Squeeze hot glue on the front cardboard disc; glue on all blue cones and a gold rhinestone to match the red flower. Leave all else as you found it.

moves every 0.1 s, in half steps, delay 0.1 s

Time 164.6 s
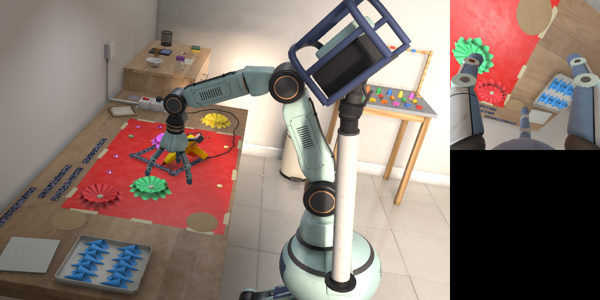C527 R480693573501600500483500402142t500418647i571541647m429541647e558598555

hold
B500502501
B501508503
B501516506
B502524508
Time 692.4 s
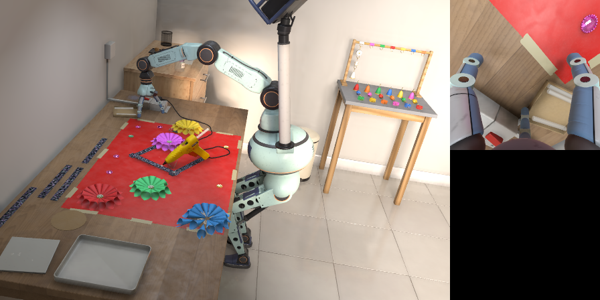C527 R426737796510599488402508484142t500418646i571541647m429541646e499646782

R485500505
R492502503
hold
hold
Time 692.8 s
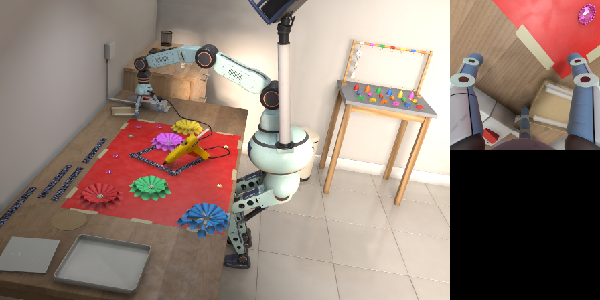C527 R424737797510599488402508484142t500418646i571541647m429541646e498649783

hold
R497500501
R495500502
R490500504
R484500507
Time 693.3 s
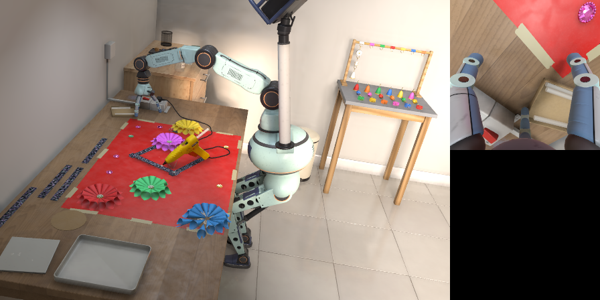C527 R422737797510599488402508484142t500418646i571541647m429541646e497651783

R487500506
R494500504
R504496501
R516488498
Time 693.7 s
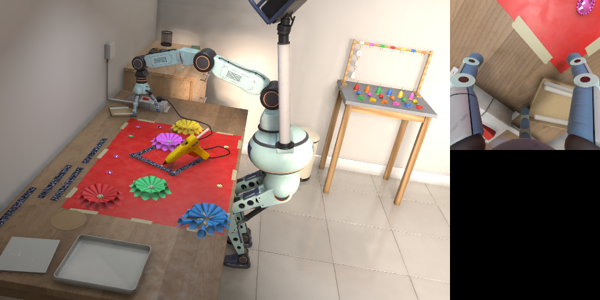C527 R421737798510599488402508484142t500418646i571541647m429541646e497654784

R526464493
R533442487
R534432485
R529438488
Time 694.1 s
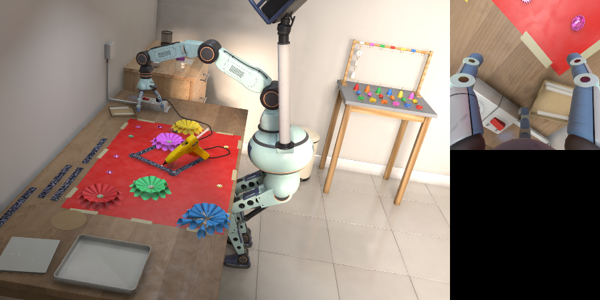C527 R428726796509599488402507484142t500418646i571541647m429541646e502639782

R518456492
R509478495
R503490497
hold
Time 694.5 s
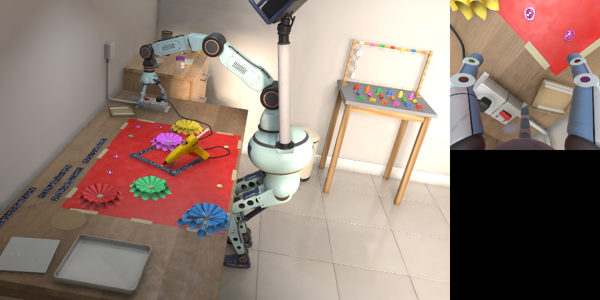C527 R430720794510599488402508484142t500418646i571541647m429541646e505633781

hold
hold
R504492501
R509478504
R522444509
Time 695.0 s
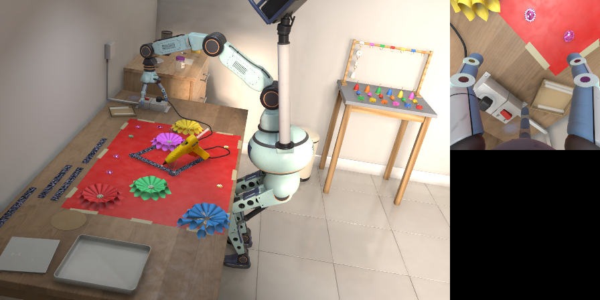C527 R431718795510599488402508484142t500418646i571541647m429541646e506632781

R539412516500506500500
R562400523502530501500
R581408530506558500500
R594432535508582501500
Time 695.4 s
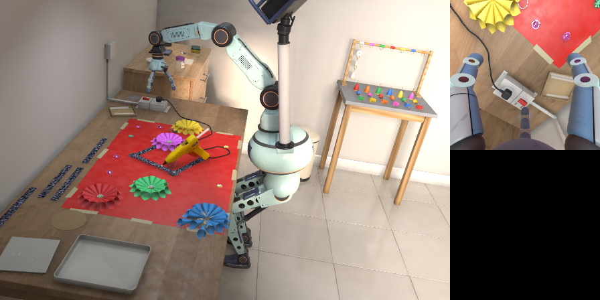C527 R443698800506599489400507507142t500418646i571541647m429541646e520615780

R601458538506596502500
R601478538503602503500
R597488537502602505500
R596494534500600504500
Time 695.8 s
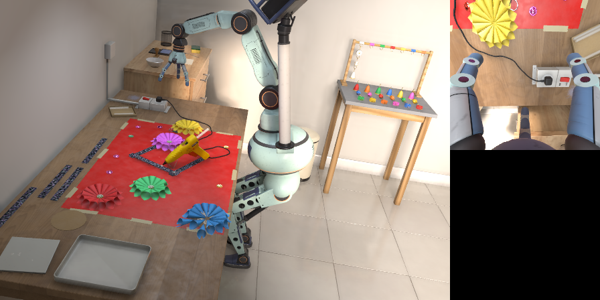C527 R465692808495599492432503574142t500418646i571541647m429541646e541599776

R596494534496600505500
R599494537493600506500
R603494539491600507500
R598494535491582507500
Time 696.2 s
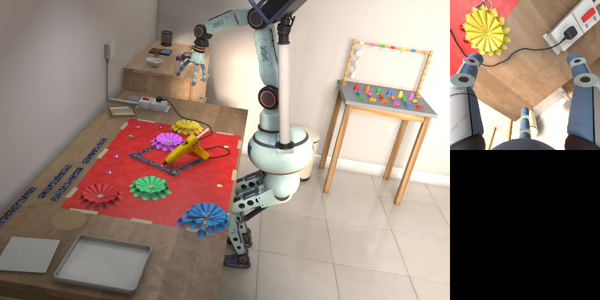C527 R487690816484599495502506600142t500418646i571541647m429541646e558591769

R584496531491564505500
R556498522495540502500
R528500511498518499500
R509500504498506499500
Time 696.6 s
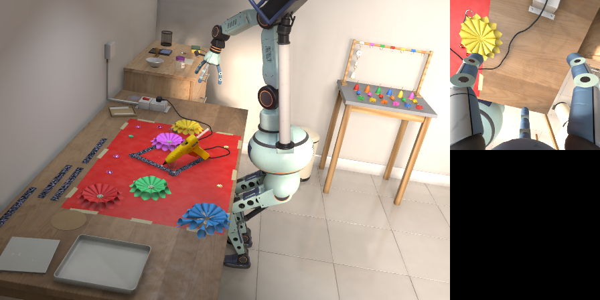C527 R500690821479598497535511593142t500418646i571541647m429541646e565589764

hold
hold
hold
B500501500
B498503500
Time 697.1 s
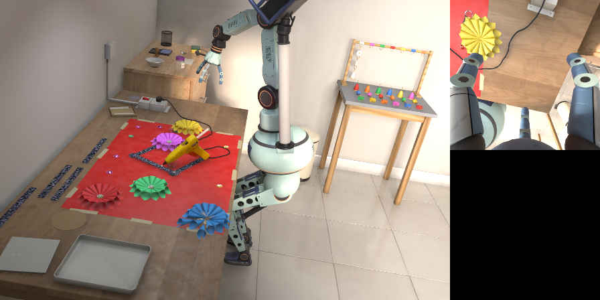C527 R500690821479598496536511593142t500418646i571541647m429541646e565589764

B496507500
B494511500
B493515500
B491519500
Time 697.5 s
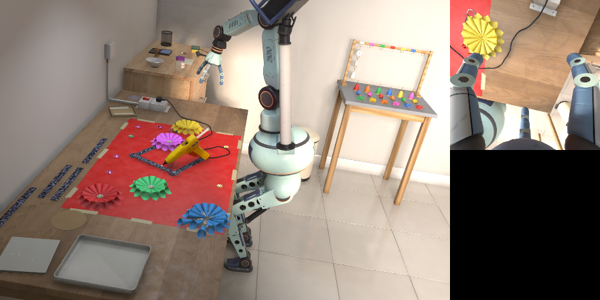C527 R502690817479598496535511593142t500418646i571541647m429541646e567589760

B489522500
B488525500
B487528500
B485531500
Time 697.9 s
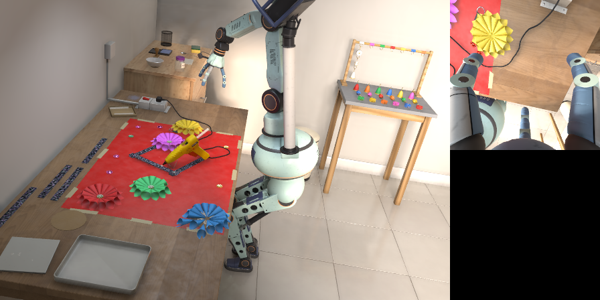C527 R505690807479598496535511593142t500418646i571541647m429541646e571589748

B484532500
B483534501
B483535501
B482537500
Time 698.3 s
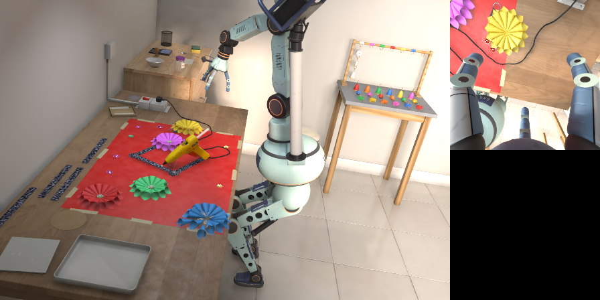C527 R511690791479598496535511593142t500418646i571541647m429541646e576589733

B482538500
B482537500
B481538500
B481538500
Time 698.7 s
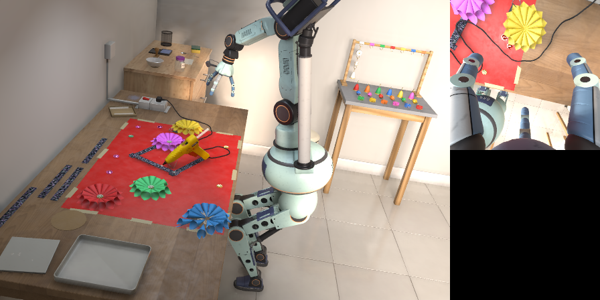C527 R517690774479598496535511593142t500418646i571541647m429541646e583589715

B482537500
B483536500
B484533500
B484531501
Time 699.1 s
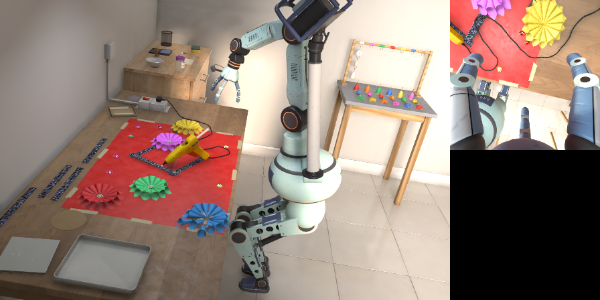C527 R523690757479598496535511593142t500418646i571541647m429541646e589589699

R500500500 B485529501
B487528500
B489524500
B490521500
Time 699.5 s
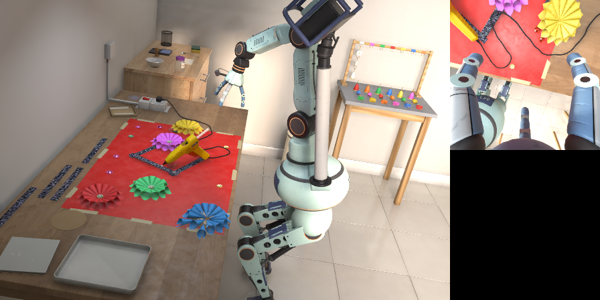C527 R528690743479598496535511593142t500418646i571541647m429541646e593589686

B491517500
B493514500
B495510500
B497507500
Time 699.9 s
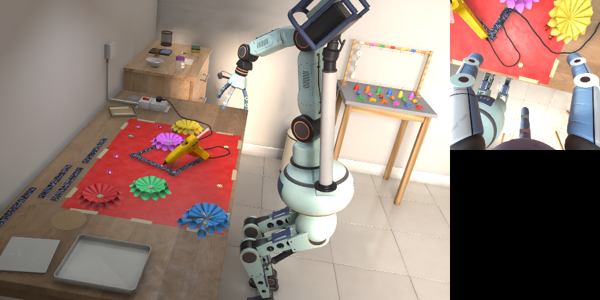C527 R531690736479598496535511593142t500418646i571541647m429541646e596589679

hold
B500501500
B500502500
B500505500
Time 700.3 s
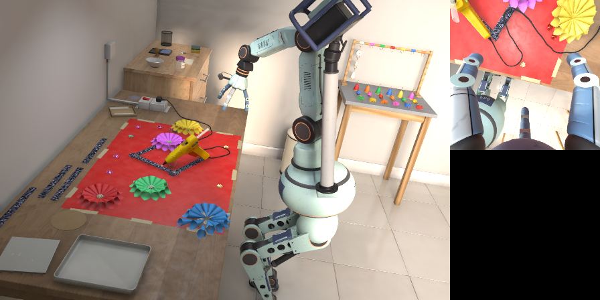C527 R531690735479598496535511593142t500418646i571541647m429541646e596589678

B500508500
B500510500
B500512500
B500514500
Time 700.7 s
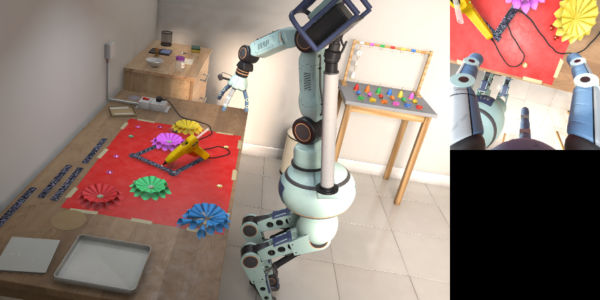C527 R531690731479598496535511593142t500418646i571541647m429541646e596589674

B500516500
B500518500
B500520499
B500522499
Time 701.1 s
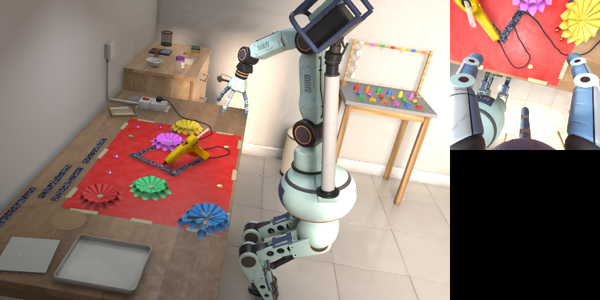C527 R530690724479598496535511593142t500418646i571541647m429541646e595589666

B500524500
B500526500
B500527500
B500529500
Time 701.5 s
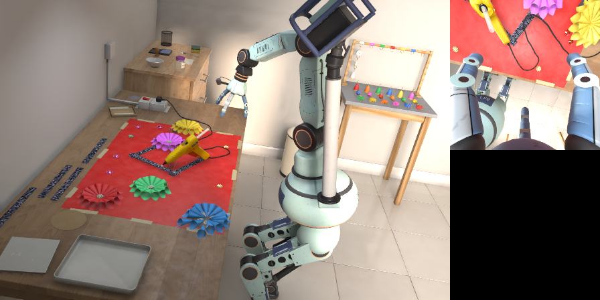C527 R529690713479598496535511593142t500418646i571541647m429541646e594589655

B500530500
B501532499
B501533499
B500534500
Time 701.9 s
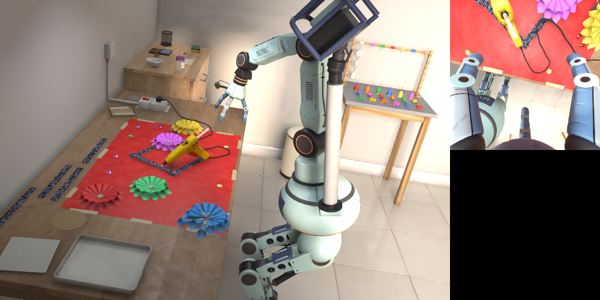C527 R527690700479598496535511593142t500418646i571541647m429541646e592589641

B500535500
B500537500
B500538499
B500537499
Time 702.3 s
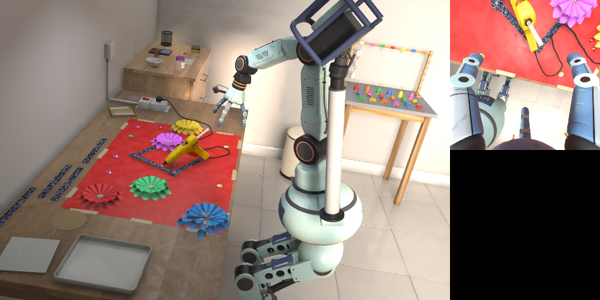C527 R526690684479598496535511593142t500418646i571541647m429541646e590589626

B500538500
B500539500
B501540500
B501539499
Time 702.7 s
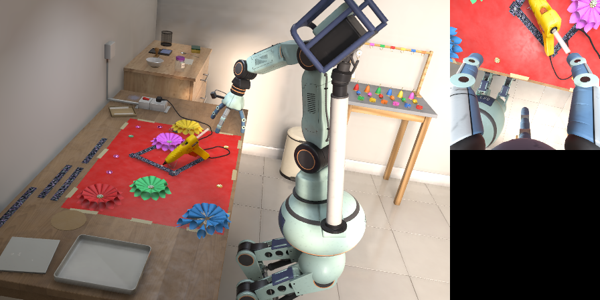C527 R524690667479598496536511593142t500418646i571541647m429541646e588589609

B500540499
B500541500
B500541500
B500541500
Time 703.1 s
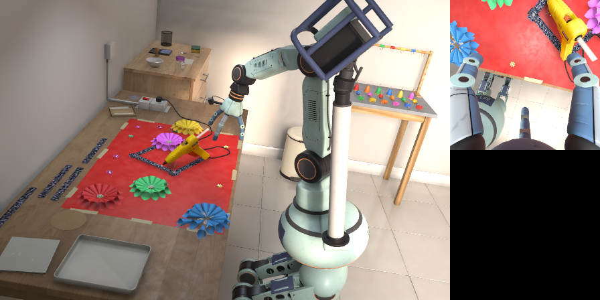C527 R522690650479598496536511593142t500418646i571541647m429541646e586589591

B500539499
B500539499
B500538500
B501538500
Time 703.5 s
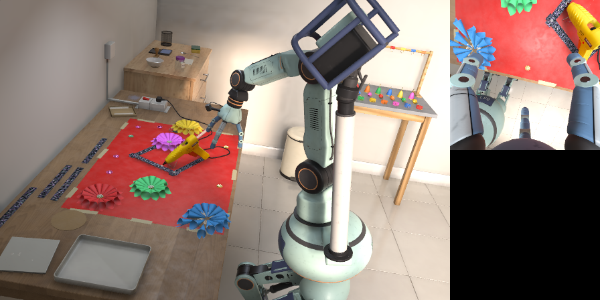C527 R520690633479598496536511593142t500418646i571541647m429541646e584589574

B501536500
B500535499
B500535499
B500534500
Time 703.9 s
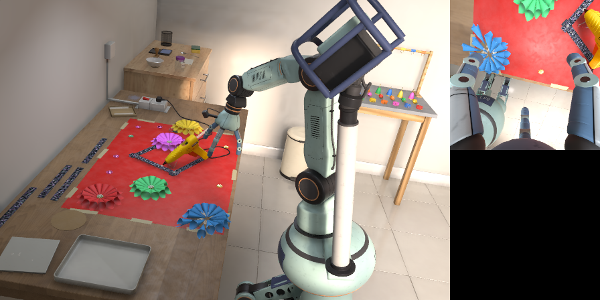C527 R518690617479598496536511593142t500418646i571541647m429541646e582589558

B500532500
B500531500
B500529500
B500528500
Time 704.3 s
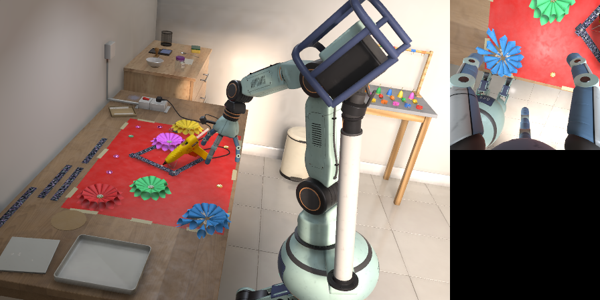C527 R516690603479598496536511593142t500418646i571541647m429541646e581589545

B500526499
B500524499
B500523500
B501521500
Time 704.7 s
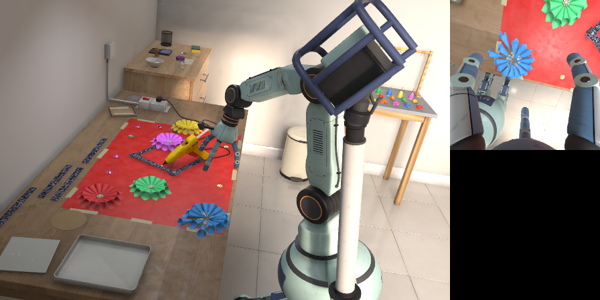C527 R515690592479598496536511593142t500418646i571541647m429541646e579589534

B501519500
B500517500
B500515500
B500513500
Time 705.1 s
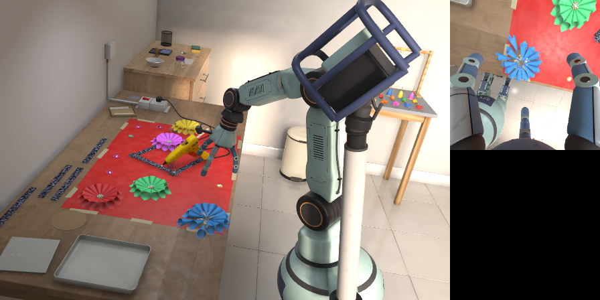C527 R514690584479598496536511593142t500418646i571541647m429541646e578589526

B500510500
B500508500
B500506500
B500504500
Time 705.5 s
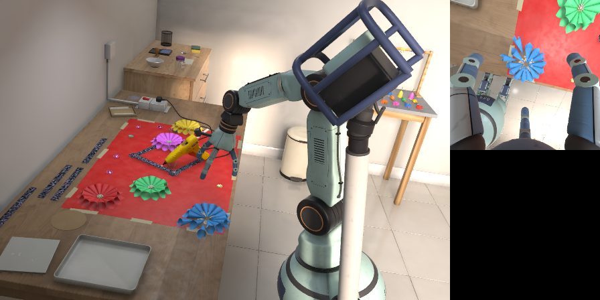C527 R513690579479598496536511593142t500418646i571541647m429541646e578589522

hold
hold
Rt500499499i504503498
Rt500500499i505503497m504498501
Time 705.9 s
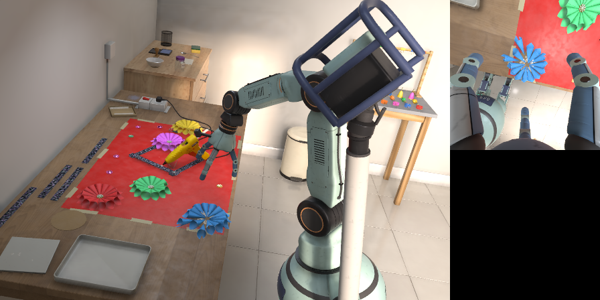C527 R513690579479598496536511593142t500418646i571541647m429541646e578589522

Rm506496503
Rt500502500i504502497m506496502
Rt500503501i503502498m506496502
Rt500503501m506497502
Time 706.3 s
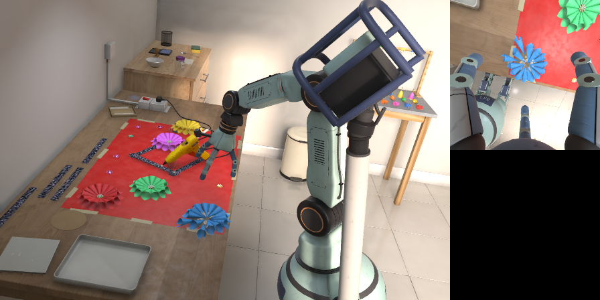C527 R513690579479598496536511593142t500419646i576544644m434538648e578589522

Rt500503501m507497502
Rm507497502
Rm506496502
Rt500502500m506496501
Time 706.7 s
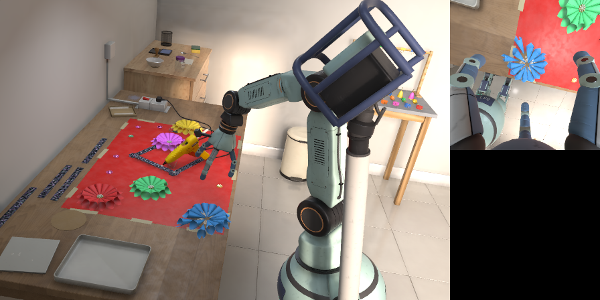C527 R513690579479598496536511593141t500422647i578545643m442534650e578589522

Rm506496501
Rt500502500m506496501
R499500504t500503501m506496501
R493494519506498500500t500503501m506496501
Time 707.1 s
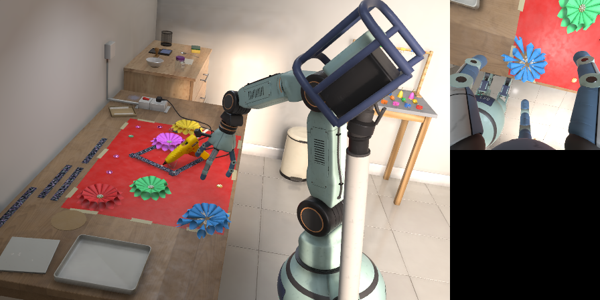C527 R513690579479598496536511593134t500424647i578545643m448530652e578589522

R482492540516496502500t500503501m507497501
R465510577528496505500m507497500
R451532607538496507500m507497500
R439548622543496511500t500501500m506496500
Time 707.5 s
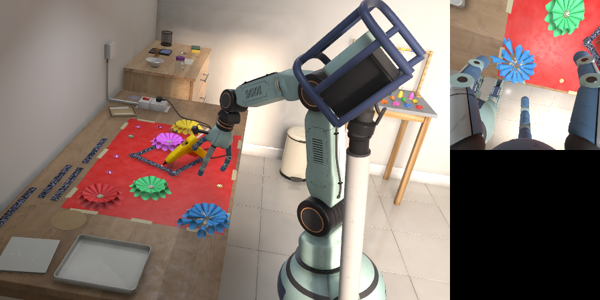C527 R508691592477597511534498594126t500428648i578545643m456526653e572591528

R431554623545496516500t500501500m506496500
R422548620545498522500t500501500m506496500
R415540617547500527500t500502500m506497500
R410532613548500532500m505497499
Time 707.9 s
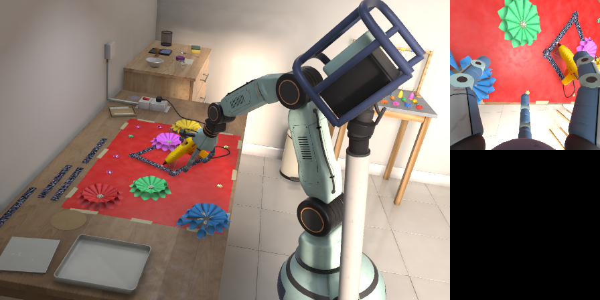C527 R492701619465585540534472590120t500429648i578545643m462522652e559598542

R412526607549498534500t500502500
R419518595554492528500t500502500
R425510574560480517500t500502500m502499499
R433502549569464495500t500502500m502499499
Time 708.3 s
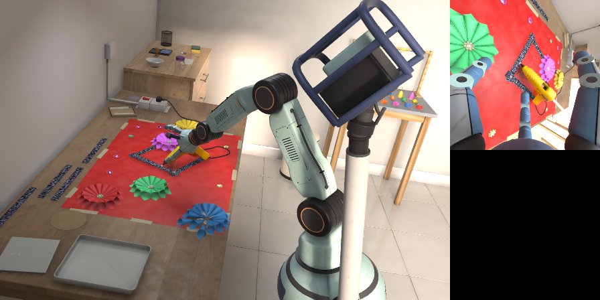C527 R473705642448557564538448577115t500432648i578545643m467519652e546611555

R440496526574454476500t500502500m502499499
R447498509578454466500t500502500m502499499
R460510503573460469500t500502500m502499499
R493536517552476482500t500502500m502499499
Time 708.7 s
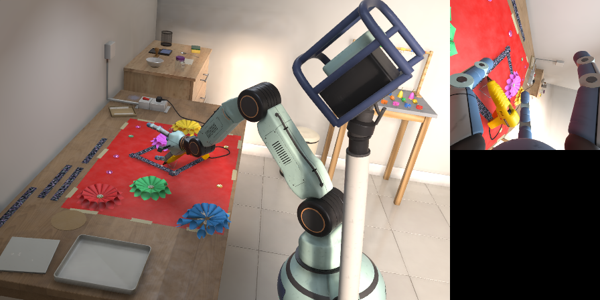C527 R460705647434531568503410543112t500434648i578545643m469518650e539621562

R535554537531494497500t500502500m502499499
R575556556513508505500t500502500m502499499
R604548567501518509500t500502500m502499499
R617542568494522510500t500502500m502499499
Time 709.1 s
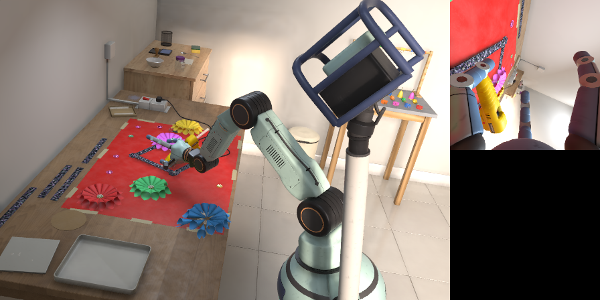C527 R471715656433519572499403525108t500436648i578545643m471517649e539630572

R617538564492522510500m502499499
R613536556493522508500t500502500m502499499
R606532548493520508500m502499499
R577522533494516509500m502499499
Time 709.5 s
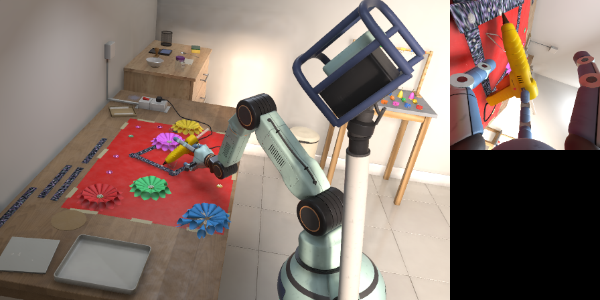C527 R496723670444519581510405529105t500438648i578545643m473516648e545634582

R553516519496510505500t500501499m502499499
R525508508499506502500t500501499
R507502503t500502499
Rt500503500
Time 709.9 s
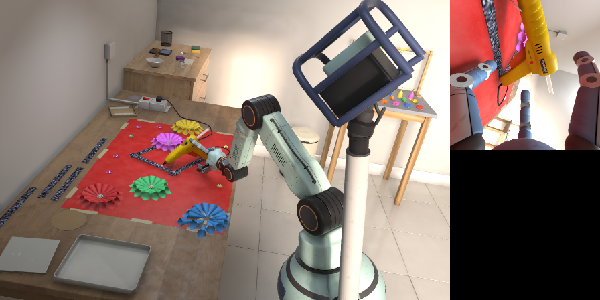C527 R506726673449519584515406531103t500440647i578545643m475515647e547635584

Rt500503500
Rt500503500
R497502507
R495504517
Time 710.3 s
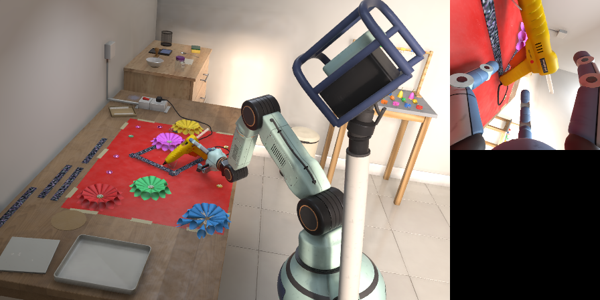C527 R506726674449519584515406530101t500444647i578545643m475515647e547636584

R490506535499500502500
R483506549
R477506553
R474506548
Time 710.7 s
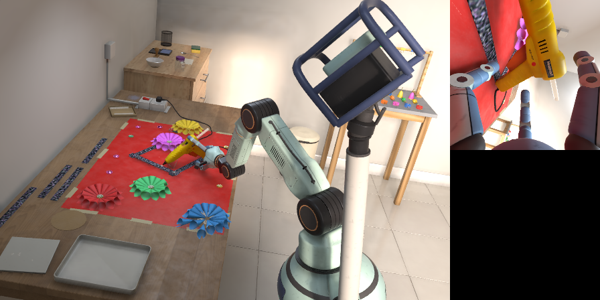C527 R502728684449519584516406531100t500444647i578545643m475515647e547641588

R480504533
R489500517
R496500505
R499500502
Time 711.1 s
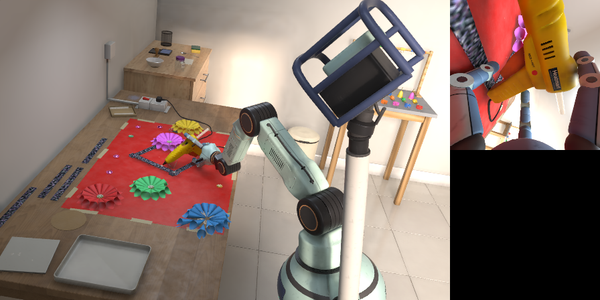C527 R500728689449519584516406531100t500444647i578545643m475515647e547644589

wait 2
Rt500502500i489493504m505497500
hold
Rm505497500
Rt500502500i498499502m505497500
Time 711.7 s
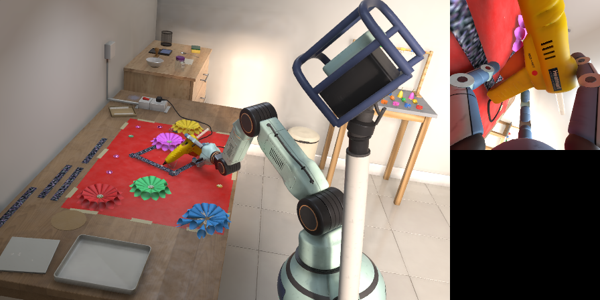C527 R500728689449519584516406531090t500445647i570540646m479512647e547644589

Ri499500501m505497500
Rt500502500m505497500
Rt500503500i499499501m501499500
Rt500504500m501499499
Rt500500499i497498501m504497498
Rt500503499i491494503m508495496
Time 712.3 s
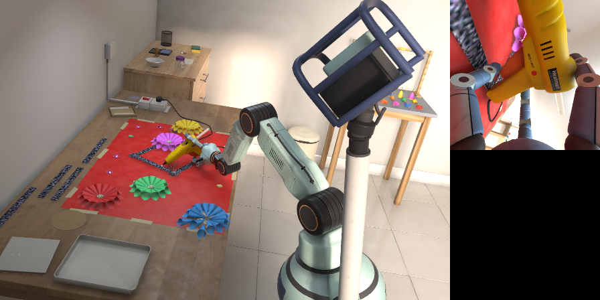C527 R500728689449519584516406531083t500448646i568539647m485510647e547644589

Rt500507499i486492504m512492494
Rt500510500i485492505m513492494
Ri487493504
hold
Rm511492494
Ri489493504
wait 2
R499482502
R499456502
R502416494503498499500t500509499i490496503m508492496
